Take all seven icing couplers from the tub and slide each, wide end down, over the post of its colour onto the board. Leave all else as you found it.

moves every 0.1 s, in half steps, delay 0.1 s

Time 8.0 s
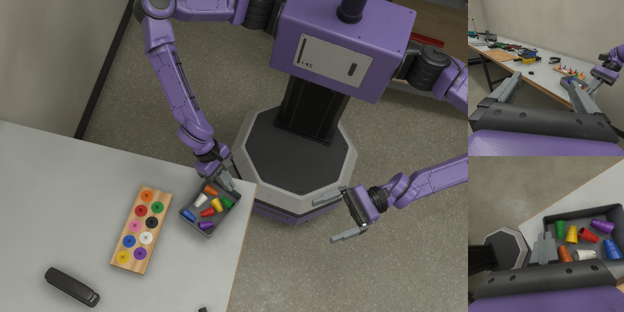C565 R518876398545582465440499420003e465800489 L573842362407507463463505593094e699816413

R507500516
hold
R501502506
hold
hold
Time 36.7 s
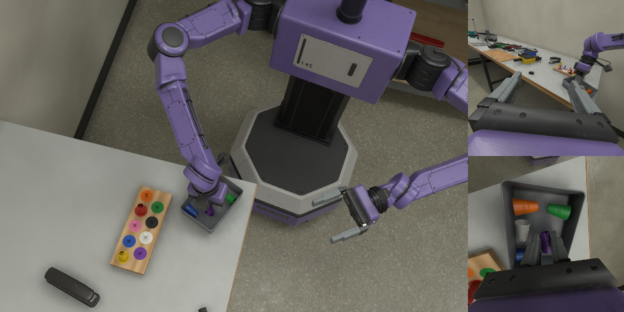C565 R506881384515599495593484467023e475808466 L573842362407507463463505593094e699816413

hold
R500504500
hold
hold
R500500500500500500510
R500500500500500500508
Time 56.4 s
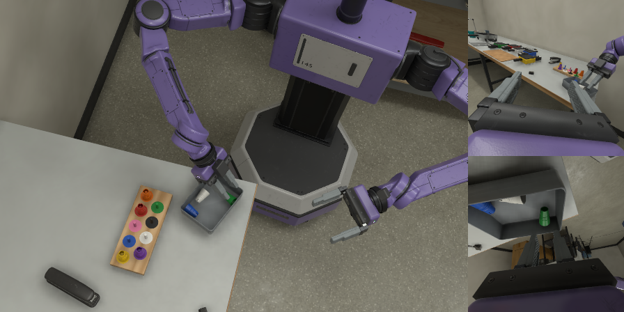C565 R518869391551579465557500582031e463813489 L573842362407507463463505593094e699816413

R500500500504504498500
R500502500508510495500
R498506499512518491500
R499512497517526487500
R501524498517526484500
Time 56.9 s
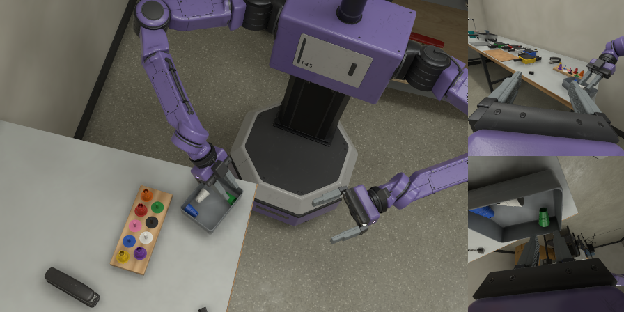C565 R518870391551579465562495578031e463813489 L573842362407507463463505593094e699816413

R503536499515520488500
R502542501508512491500
R502544501505506496500
R501542503
R501536503
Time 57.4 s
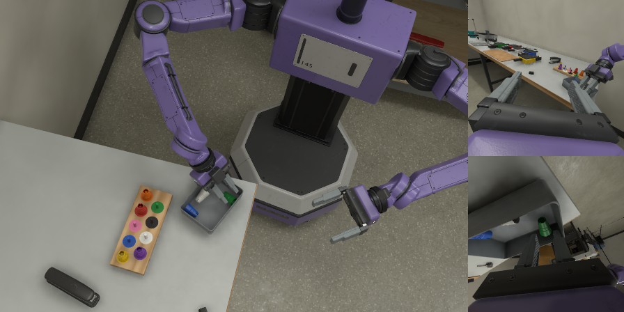C565 R518877391552578465570484570031e463814488 L573842362407507463463505593094e699816413

R500528500
R500520500
hold
hold
hold
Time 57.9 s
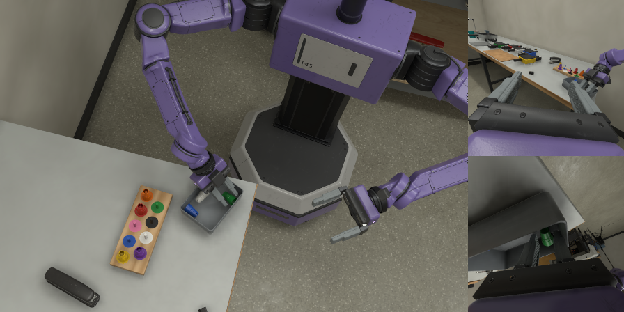C565 R518881391552578465570484570031e463816487 L573842362407507463463505593094e699816413

R500500500500500500494
hold
hold
R500500500500500500494
hold
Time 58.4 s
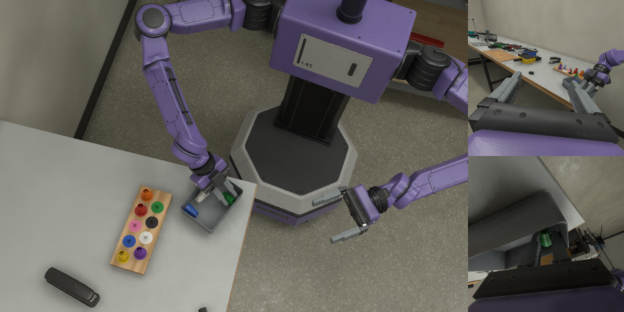C565 R518881391552578465570484570025e463816487 L573842362407507463463505593094e699816413

R500500500500500500494
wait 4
R500494500
R500488500
R498472499e497500508
R498456499499498502500e499492506
R496426500501492510500
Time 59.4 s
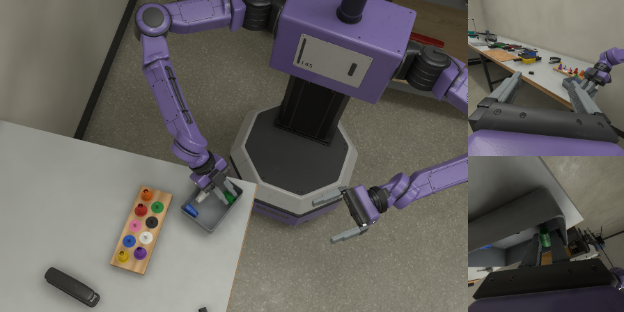C565 R518879391552578465570484570022e463815487 L573842362407507463463505593094e699816413

R492406497501484524500
R479408496501468548500
R463426496500452568500
R445454494496442582500
R431474490492436589500e527454465
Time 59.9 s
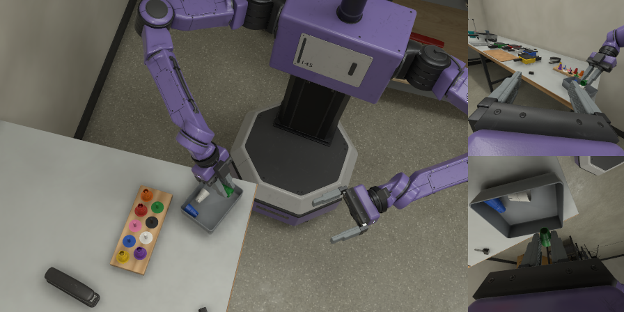C565 R515865391540587472561497579022e465807485 L573842362407507463463505593094e699816413

R422488489486432590500e518470478
R417494489483428588500e510482492
R415496489481424587500e500490507
R415498489482424585500e493500515
R413498488483422584500e488510523
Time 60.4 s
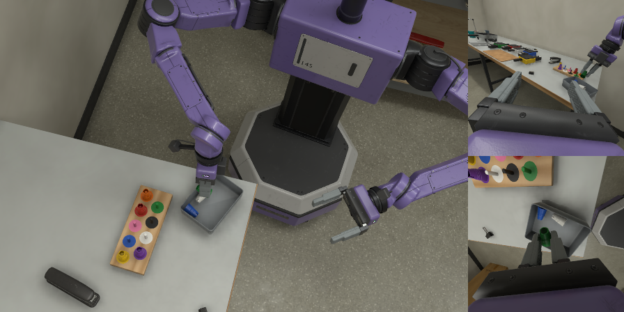C565 R499861388494595470505530595022e468800481 L573842362407507463463505593094e699816413

R413498488485422585500e483518532
R411498487487424586500
R413498488486428588500
R416502488481432587500
R422506489479436583500
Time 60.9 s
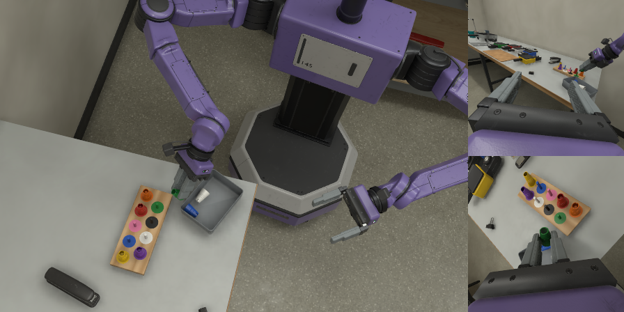C565 R482861386463578449442523578022e465803487 L573842362407507463463505593094e699816413

R433514491479446572500
R447522495480458556500
R464528497484472537500
R480530497489484521500
R491522499
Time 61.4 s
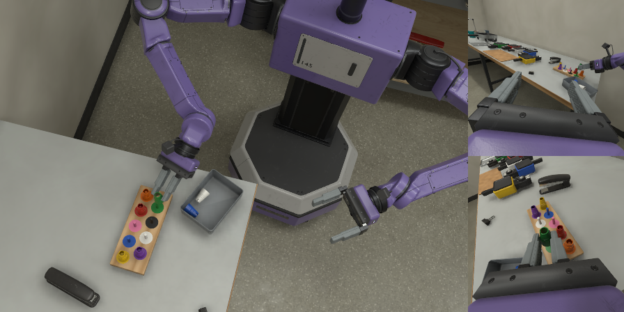C565 R470864384455553428416502554022e461810496 L573842362407507463463505593094e699816413

hold
hold
hold
hold
R500504500501498503500
R498510499
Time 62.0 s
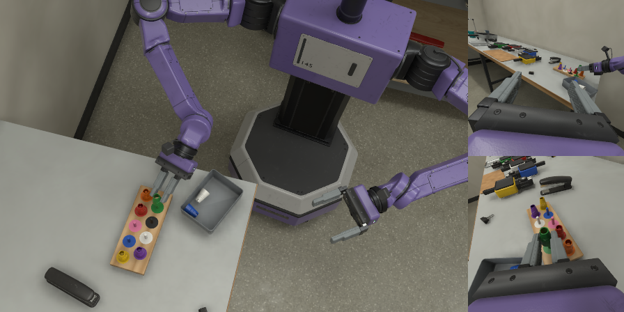C565 R469866384455550426415501552022e461812497 L573842362407507463463505593094e699816413

R497522498500498504500
R497534498500498504500e499516494
R498540499
R500542500
R500540500
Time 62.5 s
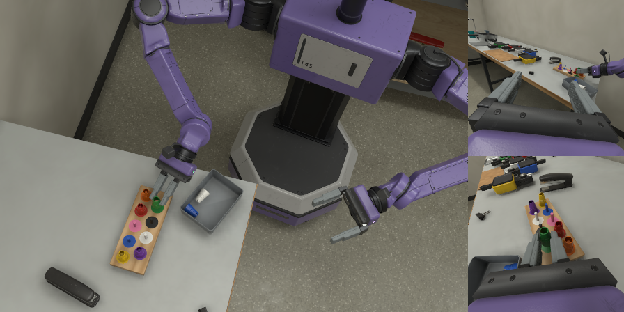C565 R469871384455549425414498551022e461814496 L573842362407507463463505593094e699816413

R500534500
R501524498
R500516500
hold
hold
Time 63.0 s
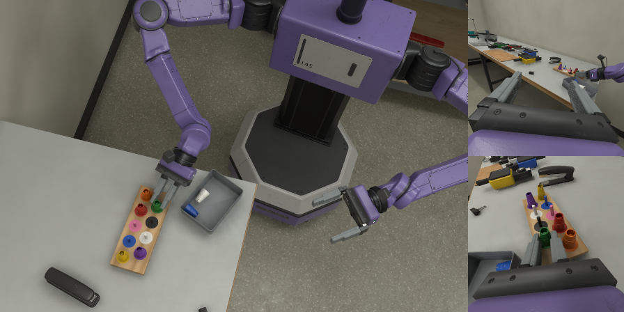C565 R469877384455549425414498551022e461816494 L573842362407507463463505593094e699816413

hold
R500504500501500498510
R500504500501500498507
hold
hold
hold
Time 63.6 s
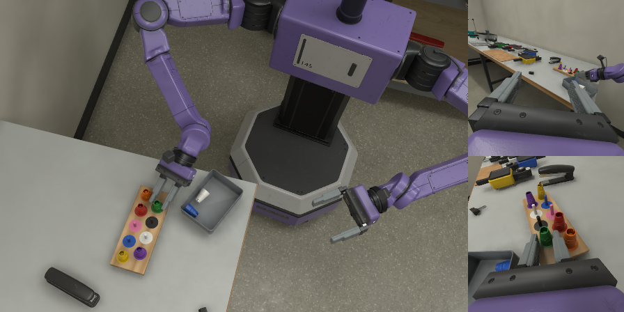C565 R469878384455549425414499551029e461816494 L573842362407507463463505593094e699816413

hold
R499490502
R499476502
R500452500503500502500
R502434501511496502500
R507434500532488506500
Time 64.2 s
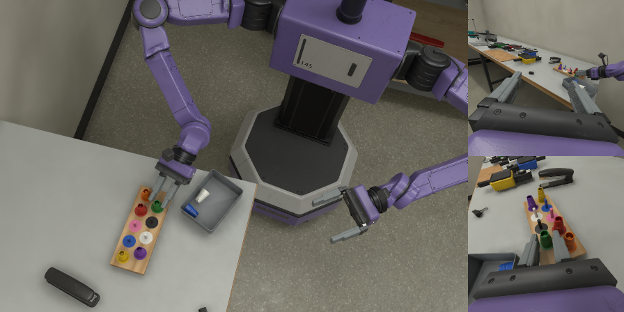C565 R469874384455549426414498551029e461815495 L573842362407507463463505593094e699816413

R516444501557480507500e510444487
R532460501580470515500e521434454
R547472501594460519500
R557484503601452523500
R562490503601448523494
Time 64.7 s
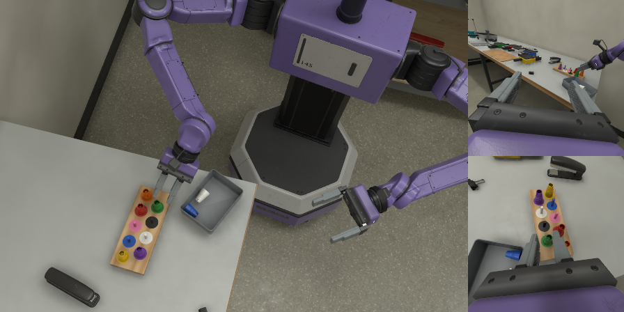C565 R473864384460574446408472529029e464804491 L573842362407507463463505593094e699816413

R563496504602444518500e567452388
R563498504602440514500e573470385
R563500504603440508500e582488384
R561502505603440505500e593500381
R558506505602444502500e604516378
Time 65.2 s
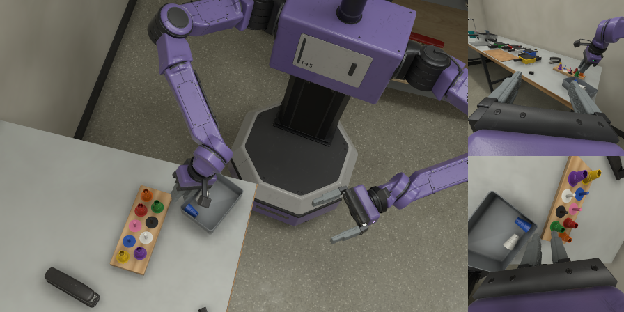C565 R484864385463592485412460474023e476795470 L573842362407507463463505593094e699816413

R552510504598450502500
R544514501588458503500
R534520502575466504500
R522522502553476505500
R513524501535484505500
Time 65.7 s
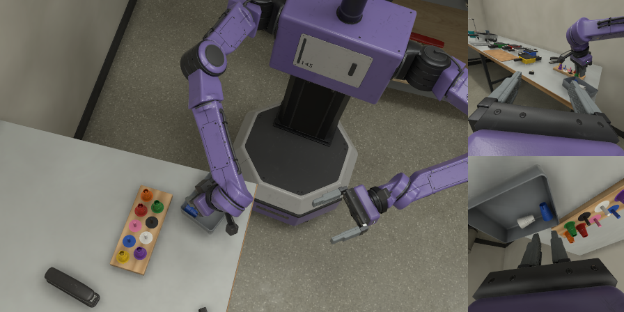C565 R494866385457584534430493429023e497800448 L573842362407507463463505593094e699816413

hold
R502510501
hold
hold
hold
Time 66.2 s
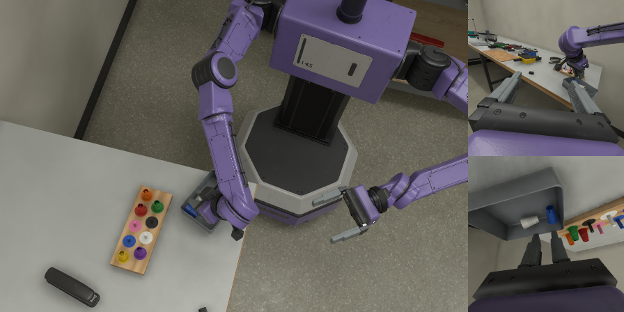C565 R495869386454579540434500425023e504805443 L573842362407507463463505593094e699816413

R498502499498498503500
R495504497494494506500
R493508496485490512500
R490514494479486518500
R489526491481486516500
R490536489486490510500
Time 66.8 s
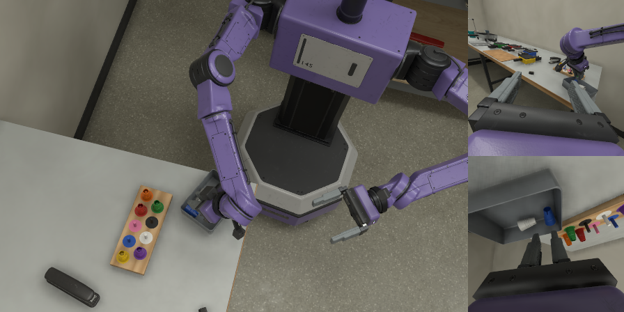C565 R494870385448578534438492422023e502804444 L573842362407507463463505593094e699816413

R492532490
hold
hold
R500502500
hold
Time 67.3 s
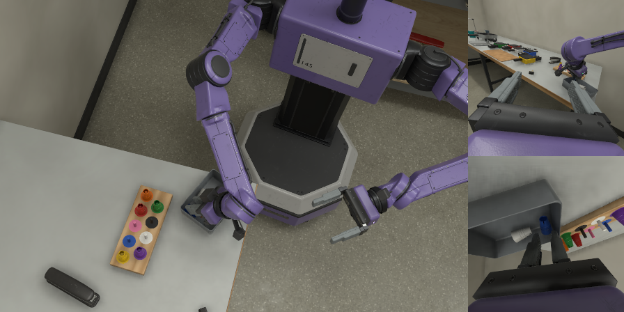C565 R493875383443578527442485420023e501805445 L573842362407507463463505593094e699816413

hold
hold
R500504500
R500508500
R498514499
R498516499
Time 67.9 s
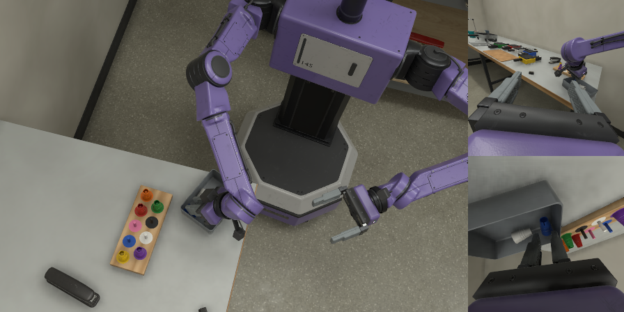C565 R493876383443578527442485420023e501806445 L573842362407507463463505593094e699816413

R498516499
R500516500
R500516500
R500516500e496516500
R500514500
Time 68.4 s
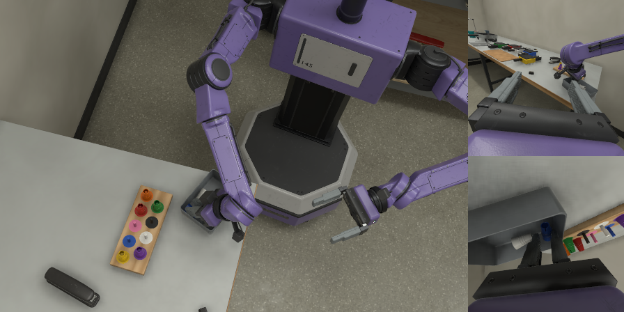C565 R492879383443578527442485420023e501808444 L573842362407507463463505593094e699816413

R500514500
R500514500
R500500500
R500500500501500498500
hold
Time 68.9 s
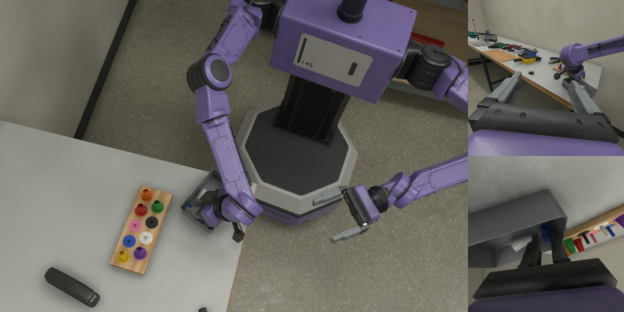C565 R492879383442577526442484420023e501809444 L573842362407507463463505593094e699816413

hold
hold
hold
R500492500
R500480500
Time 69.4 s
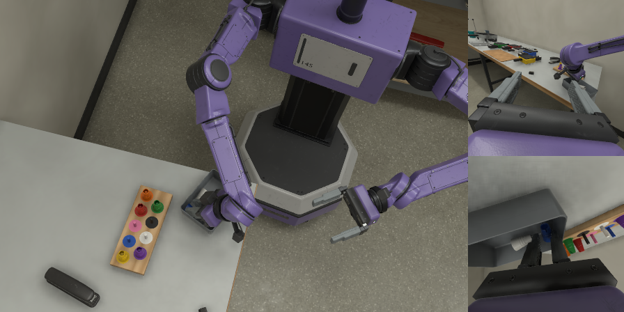C565 R492879383443578527442484420023e501809444 L573842362407507463463505593094e699816413

R501460503
R503446507
R505446508
R505458508
R502474504
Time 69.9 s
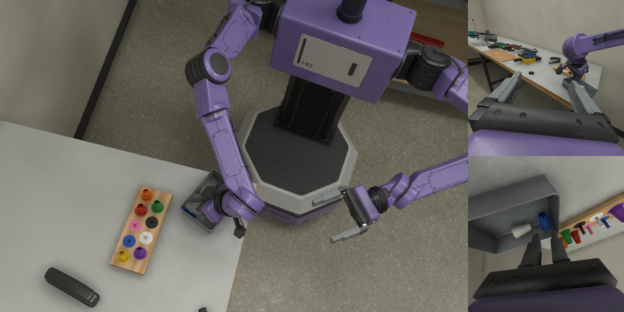C565 R493872384443578526442484420023e500804445 L573842362407507463463505593094e699816413

hold
hold
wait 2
R500500500502500504500
R503500499505498508500
R503504499511498516500
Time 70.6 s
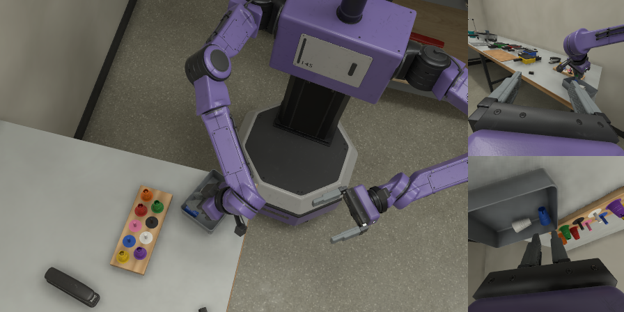C565 R493869384443578527442485420023e500802446 L573842362407507463463505593094e699816413

R503508499515498521500
R500522496513498517500
R498532492
R497530493
hold
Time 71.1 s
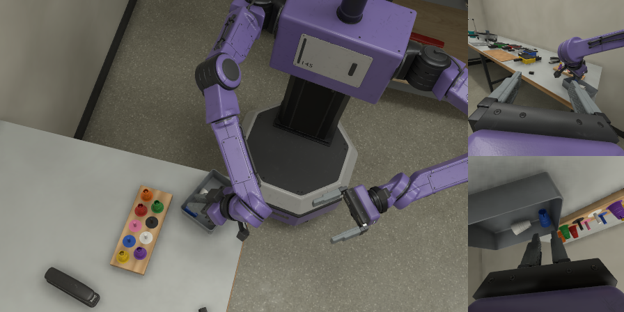C565 R494872383435569532444485418023e507806442 L573842362407507463463505593094e699816413

R498508499
hold
hold
hold
R500504500
R500510500
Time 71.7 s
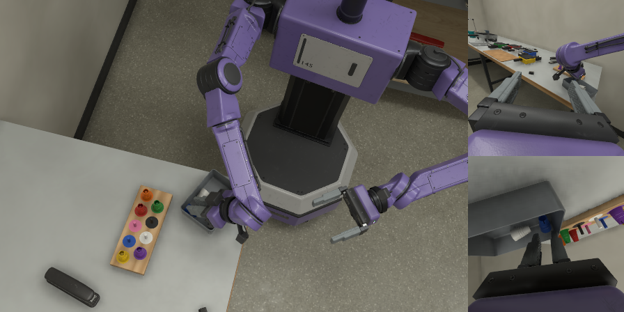C565 R493874383434569532444485418023e507808441 L573842362407507463463505593094e699816413

R500514500
R498516499
R498514499
R498514499
R500516500
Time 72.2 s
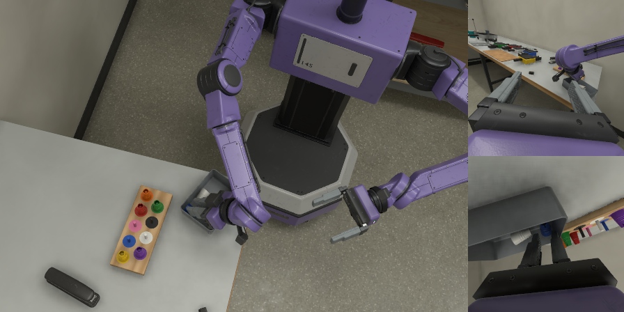C565 R493877383435569532444485418023e508809441 L573842362407507463463505593094e699816413

R500516500
R500514500
R500510500
R500508500
hold
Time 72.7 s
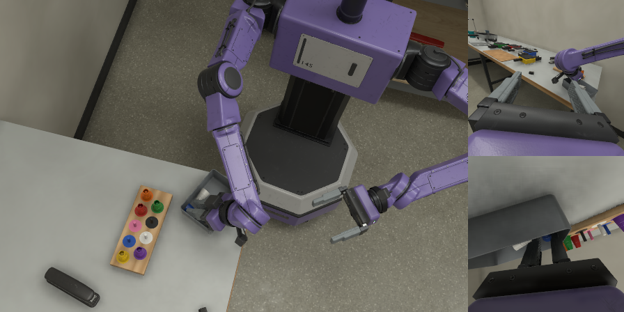C565 R493879383434569532444485418023e508811441 L573842362407507463463505593094e699816413

hold
hold
hold
R500500500500500500494
hold
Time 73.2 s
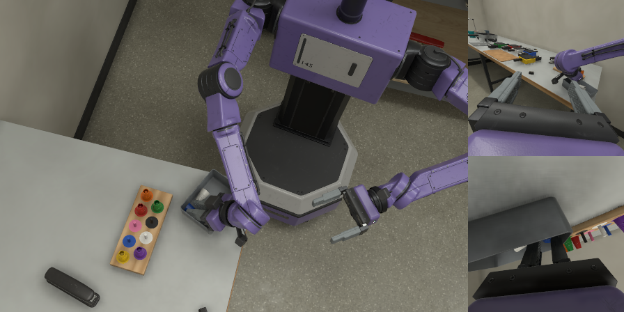C565 R493880383434569532444485418023e508811441 L573842362407507463463505593094e699816413

hold
R500500500500500500494
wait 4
R501494503
R501488503
R501472506
R503456507498502499500e489474507
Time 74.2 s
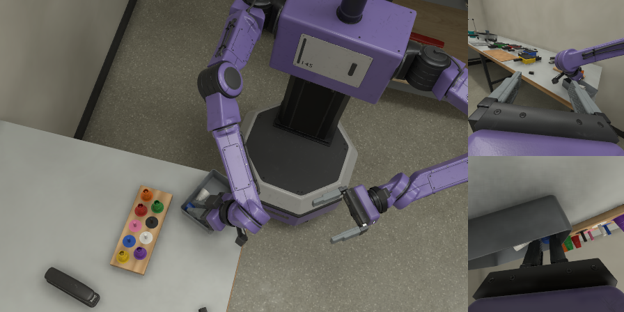C565 R493879383434569531445485418018e508811441 L573842362407507463463505593094e699816413

R504426505489510498500
R501406503476522492500
R487402494454540490500
R473418486436556489500
R454444476424566493500
